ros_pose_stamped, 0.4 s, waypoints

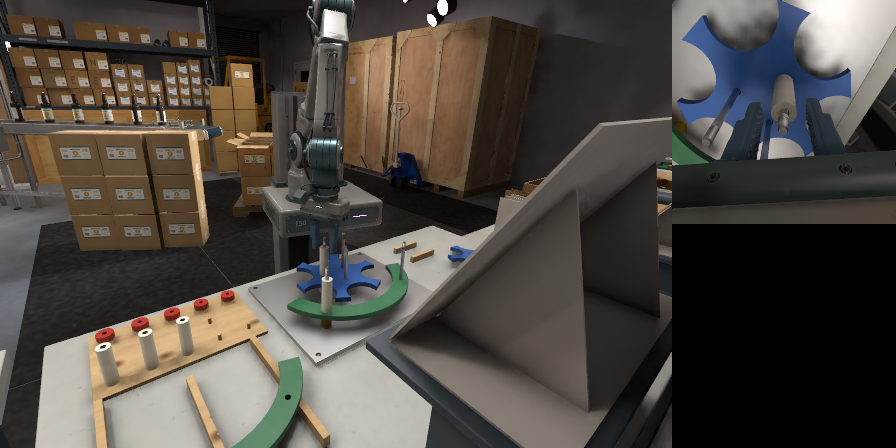R 392 -72 124, 0 0 -100, -78 -63 0, 38. Base. Camera 1098 -338 470, -86 36 -36, 38 93 2
pose: {position: {x: 0.3921, y: -0.0724, z: 0.1238}, orientation: {x: -0.902, y: 0.431, z: 0.000, w: 0.000}}
gripper: {position: 0.0379}
base: {forward: 0.0000, left: 0.0000, turn_left: 0.000}

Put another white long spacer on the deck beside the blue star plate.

pose: {position: {x: 0.4116, y: -0.1249, z: 0.1798}, orientation: {x: -0.902, y: 0.431, z: 0.001, w: 0.000}}
gripper: {position: 0.0439}
base: {forward: -0.0001, left: 0.0000, turn_left: 0.000}
